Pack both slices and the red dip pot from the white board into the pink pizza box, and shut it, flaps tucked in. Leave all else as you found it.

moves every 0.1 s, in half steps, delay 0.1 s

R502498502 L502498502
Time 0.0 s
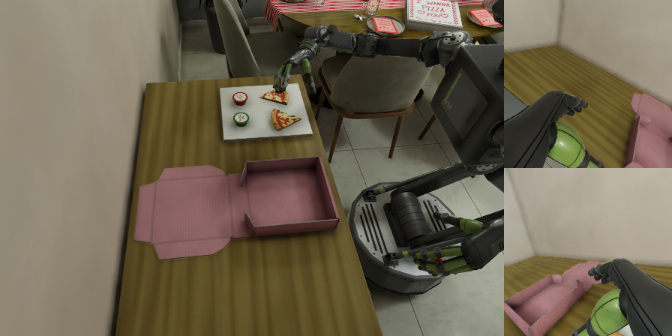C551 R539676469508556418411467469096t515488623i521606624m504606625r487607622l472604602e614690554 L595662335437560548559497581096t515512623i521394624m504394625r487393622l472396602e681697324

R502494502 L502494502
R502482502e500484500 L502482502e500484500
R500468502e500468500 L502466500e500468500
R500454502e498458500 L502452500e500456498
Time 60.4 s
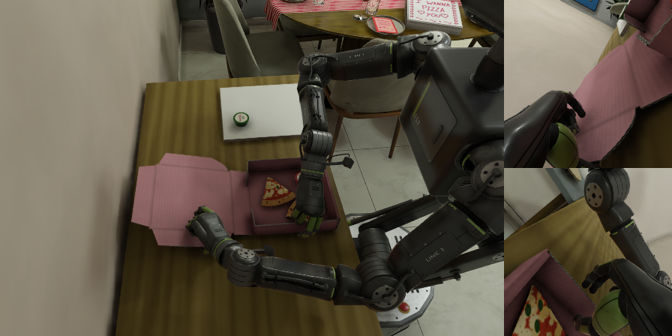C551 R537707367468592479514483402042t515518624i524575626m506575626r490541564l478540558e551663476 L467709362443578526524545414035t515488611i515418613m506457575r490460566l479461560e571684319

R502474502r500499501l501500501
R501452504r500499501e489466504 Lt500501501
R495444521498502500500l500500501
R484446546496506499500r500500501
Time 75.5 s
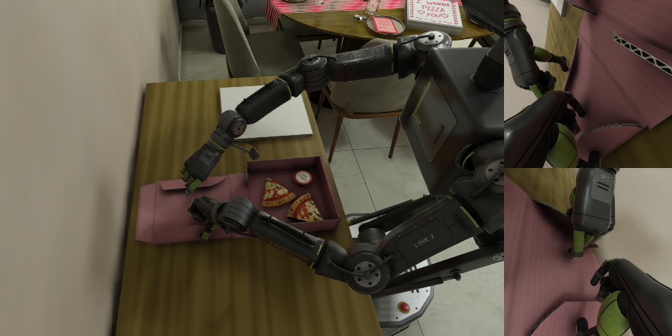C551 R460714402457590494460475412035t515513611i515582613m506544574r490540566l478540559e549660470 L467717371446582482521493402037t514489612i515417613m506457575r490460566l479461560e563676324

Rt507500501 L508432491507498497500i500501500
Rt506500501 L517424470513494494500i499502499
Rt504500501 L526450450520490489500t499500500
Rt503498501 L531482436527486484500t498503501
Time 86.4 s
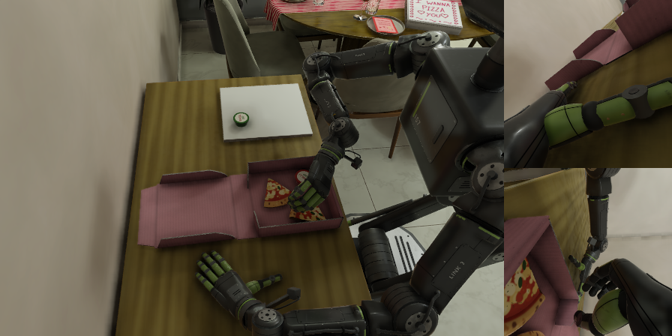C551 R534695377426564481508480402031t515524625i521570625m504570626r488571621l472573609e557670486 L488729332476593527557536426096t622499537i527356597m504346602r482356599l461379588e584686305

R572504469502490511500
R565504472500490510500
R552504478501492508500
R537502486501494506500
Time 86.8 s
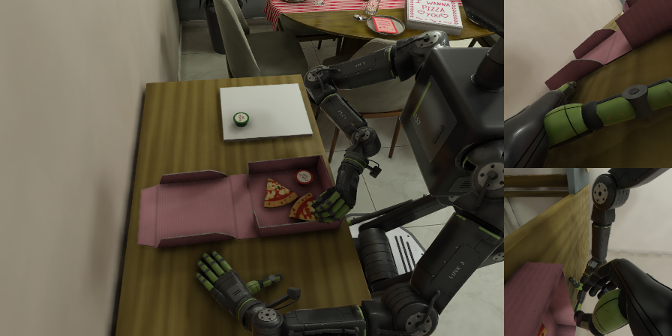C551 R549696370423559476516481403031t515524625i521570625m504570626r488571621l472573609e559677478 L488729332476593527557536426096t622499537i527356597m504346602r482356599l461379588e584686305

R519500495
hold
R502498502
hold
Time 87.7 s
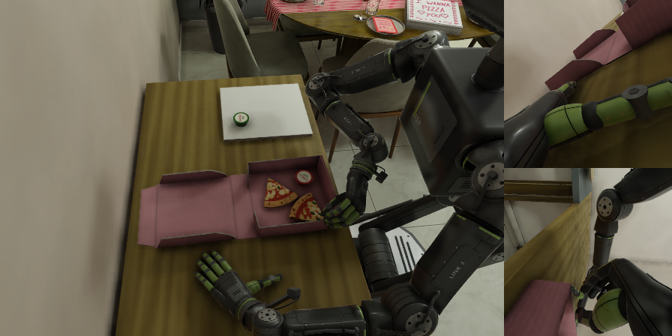C551 R553701368422557474519482403020t515530625i521566625m504564626r488566621l472568609e561681476 L488729332476593527557536426096t622499537i527356597m504346602r482356599l461379588e584686305

R496530501t500505500i500496500m500494500l500495500
R496526501t500500499i500495500m500494500r500495500l500495500
R498516502i500495500m500494499r500495500l500495500
Rt501498500i500495500m500494500r500495500l500495500
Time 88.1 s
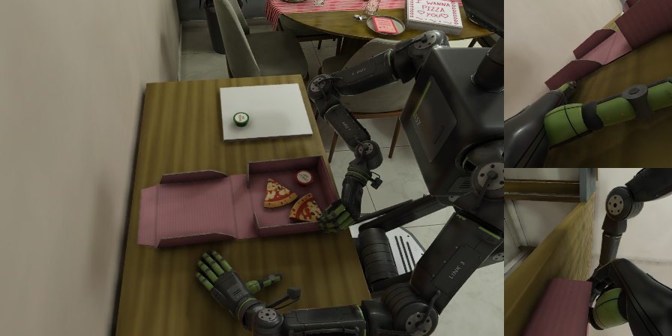C551 R552707368422557474519482403010t514533624i521561625m504557626r488560622l472561609e563684477 L488729332476593527557536426096t622499537i527356597m504346602r482356599l461379588e584686305

Ri500495500m500495500r500495500l500495500
Ri500495500r500495500l500495500
Ri500495500r500495500l501495500
Ri500495500
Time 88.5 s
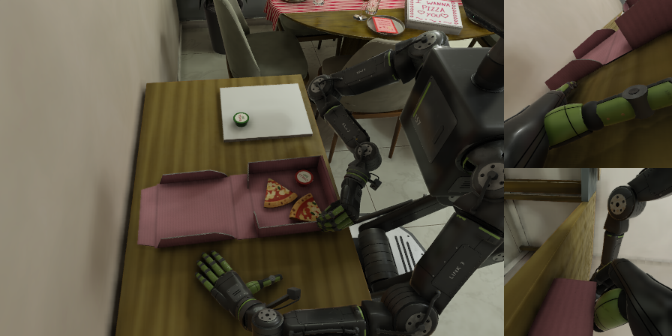C551 R552707367422557474519483403006t515532625i521555626m504551626r488554622l472555609e563683477 L488729332476593527557536426096t622499537i527356597m504346602r482356599l461379588e584686305

Rt501510497i500496498m500497498r500494500l500496500
Rt502516495i500495497m500495497l500496500
R502496502
R501486504494498501500t502515495i500496498m500494497
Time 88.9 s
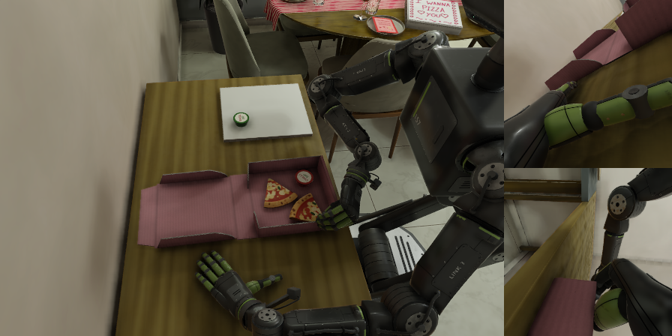C551 R551707368422557474519483403000t515536623i521550624m504551625r488548622l472550609e563683477 L488729332476593527557536426096t622500537i527356597m504346602r482356599l461379588e584686305

R501476508488496500500t502516495i499494498m500493497
R500470512484496499500t502519493i499493497m501492496
R500468512482496499500t502521491i499491496m501491495 L499496504
R500470510482498499500t503524490i499489495m501490495 L493496519
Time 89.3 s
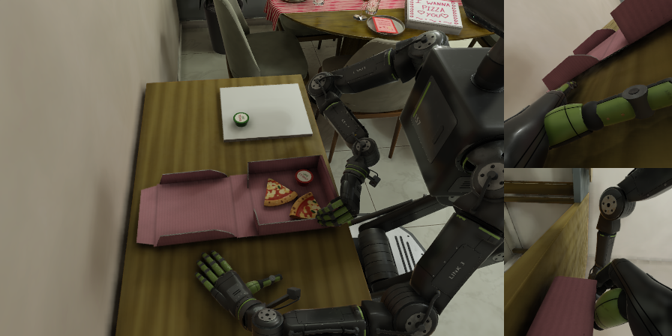C551 R551703369423555468521475406000t515537624i521550624m504551626r488547622l472549609e564683482 L488729332476593527557536426096t622500537i527356597m504346602r482356599l461379588e584686305

R500474510486498500500t503525489m500489494 L486496538
R501484506492498501500t503526489i499488494m501488494r501496498 L480498547e479498519
L480498549e477496519
L480496551
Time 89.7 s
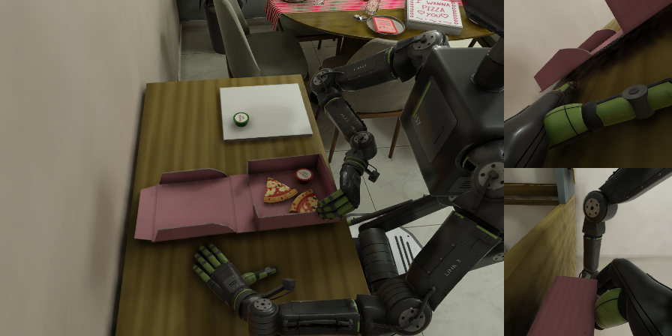C551 R551699370424553463522467408000t514538624i519550624m504551626r488547622l472549609e566683485 L484729339476593527557536426096t622500537i527356597m504346602r482356599l461379588e580686309

L480496551
R502508498504496501500e490488496 L482496548
R503520494510494502500 L483496540
R503526492514492504500 L490494525502500502500
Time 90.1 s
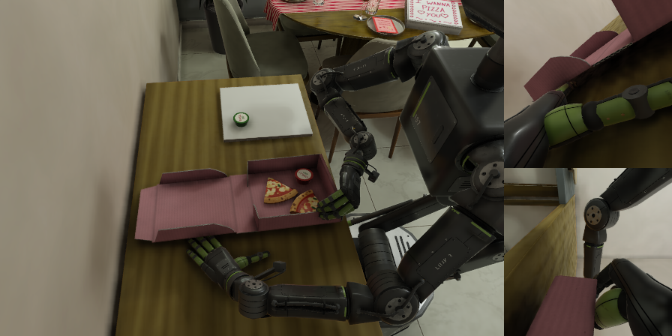C551 R551700370424553463523469408000t515537624i519550624m507551626r488545621l472549609e565683485 L480729349477593527558536427096t622500537i527356597m504346602r482356599l461379588e576686313

R503530492516490503500r500499500 L498492510
R503526494514492502500t502519493i501491497m498490495r500501500 L502490502502500502500
R503522496512492502500t502517494
R502512498t502517493 L502496502
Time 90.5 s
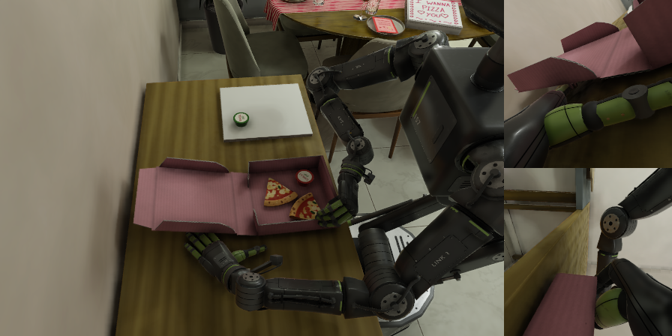C551 R551706368425555464529479407000t515538624i519550624m506551626r488545621l472549609e562680482 L479729352476593528557537427096t622500537i527357597m504346602r482356599l461379588e575686315

Rt502520492i500489495m501489494
R502500502500500498500t503523490i500488494
Rt503526488i500486493m502488493
hold
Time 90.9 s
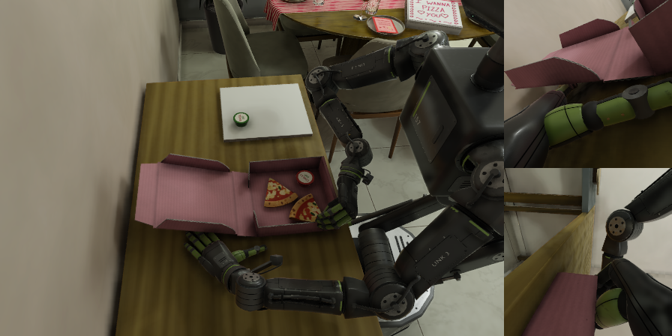C551 R551707368425556464531482407000t515538624i521550625m504551626r488545620l472549609e560678481 L479729352476593528557537427096t622500537i527357597m504346602r482356599l461379588e575686315

Rt503525489i497487494 L502496502502502500500
Ri494489495r500499499 L503488509510504502500
R504502503 L501480516518508503500
Ri500486493 L505474521528510502500
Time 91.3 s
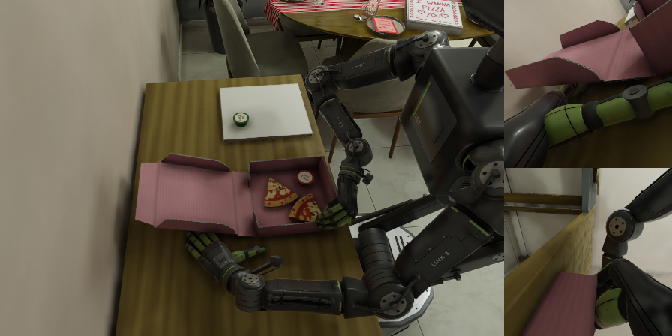C551 R551707368425556464531482407000t515538624i519550625m504550626r488546620l472549609e560678481 L479727353476591534555542428096t622500537i526357597m504346602r482356599l461379588e574686316

L509470522532512501500
L515466521532514501500
L520460515528518502500
L527456510518524503500
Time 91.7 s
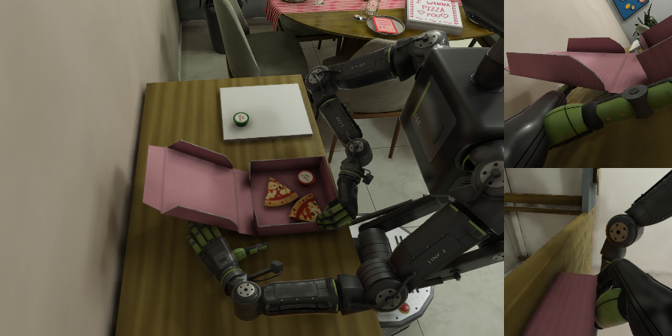C551 R551707368425556464531483407000t515538624i519550624m504550626r488546620l472549609e560678481 L481721358479580555548558434096t622500537i526357597m504346602r482356599l461379588e572686320

L532452505508530501500
L536454500497530493500
R502502500500504500500 L541456497488530488500
L543458495484530485500
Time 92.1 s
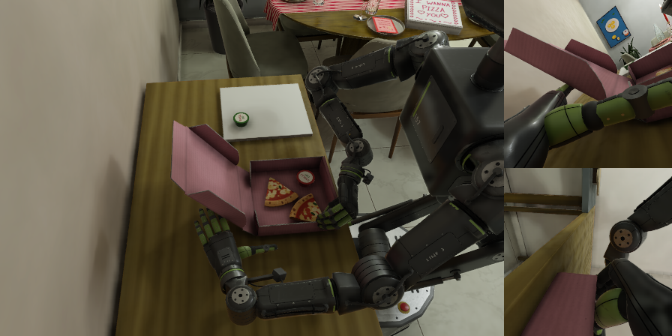C551 R552707368425556464531483407000t515538624i519550624m504550626r488546620l472549609e561679481 L488712359493579561535560428096t622500537i526357597m504346602r482356599l461379588e569681317

R502502500498504498500 L543460495484528483500
R502502502498506498500 L545462497487522482500
R500502502500506498500 L547464499489516480500
R500504500500506498500 L549466500491512478500
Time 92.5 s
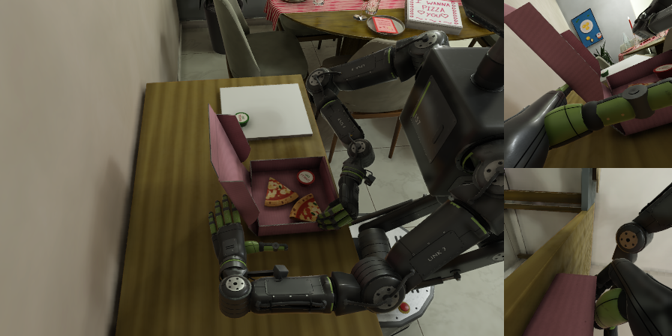C551 R552707368424556467528482406000t514538624i519550624m504550626r488546620l472549609e561680480 L498704358514584552526548416096t622500537i526357597m504346602r482356599l461379588e568677314

L548468502493510479500
R502502502500504498500 L552476502493508479500e514498476
L554482503493506479500
L554488503495504481500i502499499
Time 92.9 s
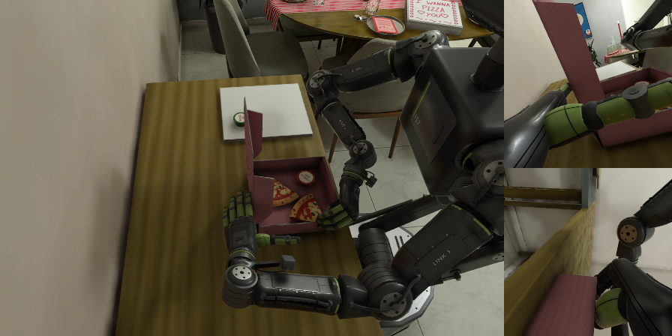C551 R552707367423556469526483405000t514538624i519550624m504551626r488547620l472549609e562681479 L509699357531584545527538412096t622500537i525357598m504346602r482356599l461379588e571677309

L550494504496502485500
L544498503497500493500
L538504502496500499500
L534508503495502503500
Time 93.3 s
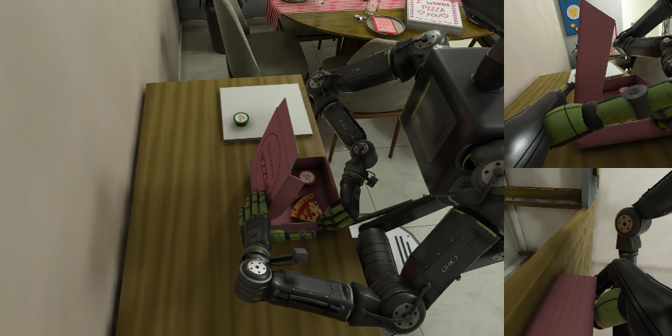C551 R552707367423556469526483405000t514538624i519550624m504550626r488546620l472549609e562681479 L519698358538582542530532410096t622500537i523356596m504346602r482356599l461379588e578680304

Rt503524489m501487492r500499500 L532512503495502505500
L530516503496502510500
L528516501494502511500
L527506494487504508500
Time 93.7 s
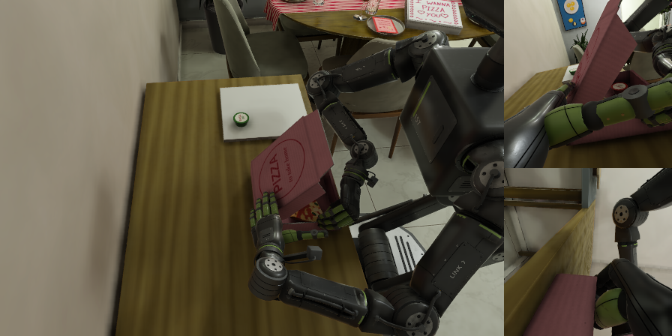C551 R552707367423556469526483405000t514538623i519550624m502550626r487546620l472549609e562681479 L525701358535585538529529409096t622500537i522355595m504346602r482356599l461379588e584682301

Rm504488493 L528494488480506501500
L527482484475506494500
L527474482473506490500
L523474483475506490500i502502502m501501501
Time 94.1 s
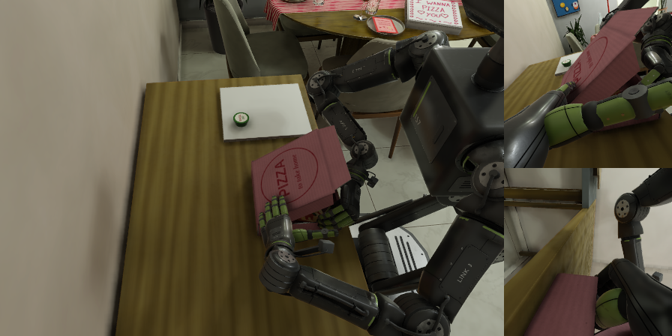C551 R552708367424557469526483405000t514538623i519550624m501550626r487546620l472549609e562681479 L531700354538590524528514405096t622500537i524355595m503345601r482356599l461379588e584678297

L516480486479506491500i501501501m502502502
L509488493i500501500m503503503
Li499500500
Li502501501m502502503
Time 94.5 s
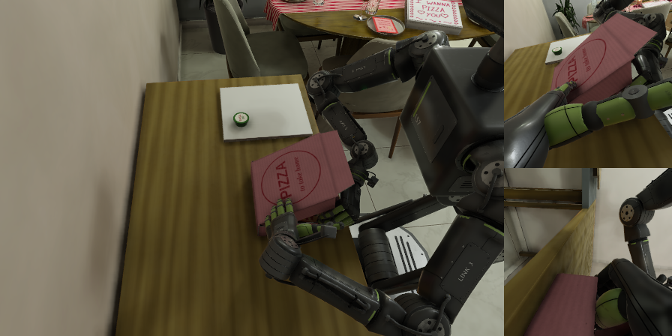C551 R552708367424557469526483405000t514538623i519550624m501550626r487546620l473549609e562681479 L533696352543589513526501403096t622500537i525356596m502344599r482356599l461379588e582675296

Li502501502
R495500503500504500500t502518493i501489495m503489494
Rt500506498i501496498m501497498
Rt500499500i499501500m500501500r500501500l500501500 Lm502503503
Rt500497500i498503500m500503500r500504500l500504500
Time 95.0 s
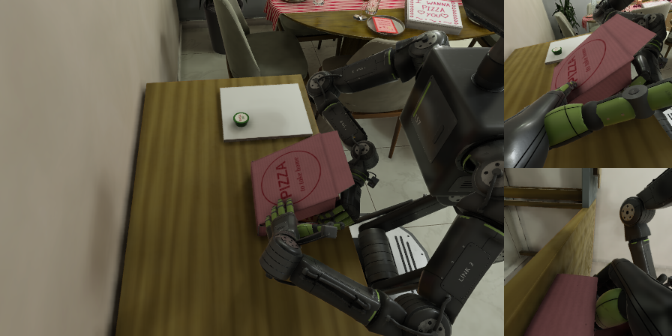C551 R552708367423557470525483405000t514537624i520550624m501551626r487546620l473549609e562681478 L534696352543589513526501403096t622500537i526356596m502344599r482356599l461379588e582675296

Rt500495500i499505500m499505500r500503499l500505500
Rt501492500i500511500m500512499r499513501l499515501
Rt501491501i501510501m502512499r500511501l500512500
Rt501492501i502506501m502507500r500510501l500508500
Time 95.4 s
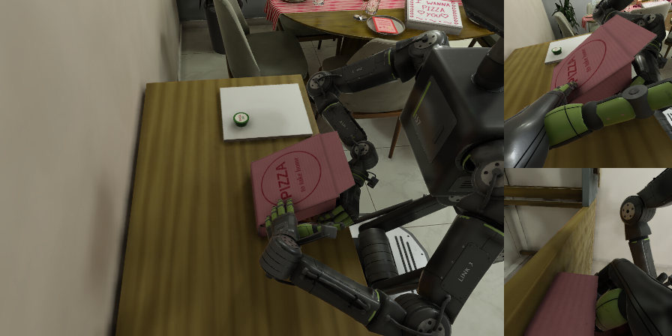C551 R552708367423557470524483404012t515531624i519558624m501559625r487554620l472559610e562681478 L534696352543589513525501403096t622500537i526356597m503345600r482356599l461379588e582675296

R504496503t501494501m502501500r501506501l501503499
R517480505m501498500r500504501l500501500
R534464505t500498500
R548458504501498494500t500504500m501499500e488490484
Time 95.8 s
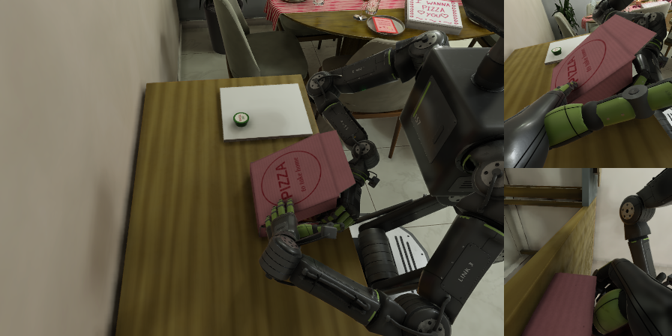C551 R554705368423557471524483404023t516525625i521562625m503563625r488562622l473564609e561681478 L533696352543589513525502403096t622500537i527356597m504345600r482356599l461379588e582675296

R558462503503500484500t499507500e486490473 L504498501498500500500
R562472502504502474500e489494468
R564486502507502467500
R558508503507502469500
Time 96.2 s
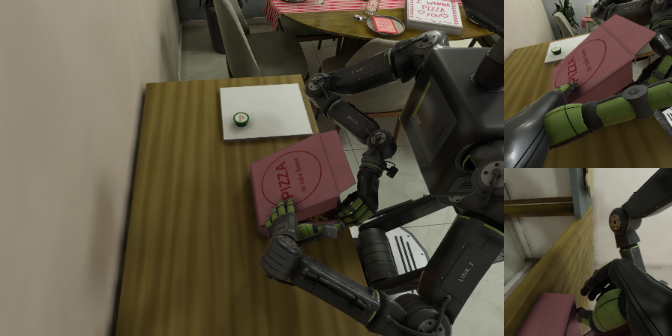C551 R565699368430566472522482404017t515530625i521562625m504562625r487563622l472565609e559680473 L534696351543589512525501403096t622500537i527357597m504345600r482356599l461379588e582675296

R548528506506502477500
R519538505501502492500
R493540503499502508500 L502500502500502502500
R479530503497502518500 L499508504501504508500
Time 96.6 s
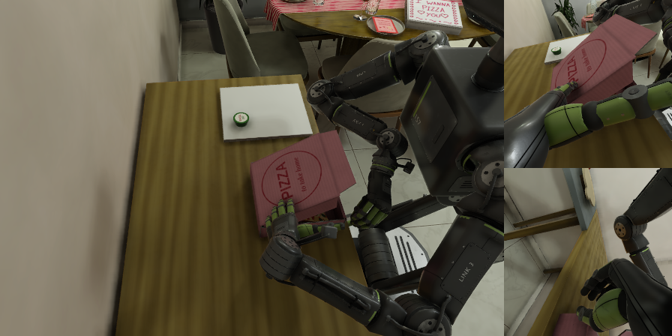C551 R573706369440576475518483403016t515531625i521562625m504562625r487563622l472565609e563685471 L534696351543589512525501403096t622500537i527357597m504345600r482356599l461379588e582675296

R477516502497502518500 L499520504503506517500
R485506504498502512500 L502530502506506525500
L504536503509506532500
L502536502511506534500
